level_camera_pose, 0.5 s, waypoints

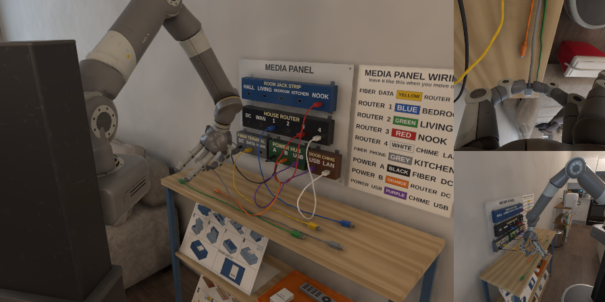R -78 487 1215, -27 94 22, -73 -5 -68, 8, tips 0 -17 158, 30 127 155, 0 14 160, -30 126 155. Base. Camera 582, -1 33 95, 100 3 0
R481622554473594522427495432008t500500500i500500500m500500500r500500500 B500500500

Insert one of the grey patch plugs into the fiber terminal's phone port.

R493608561483594531407495463000t500508495m500489494
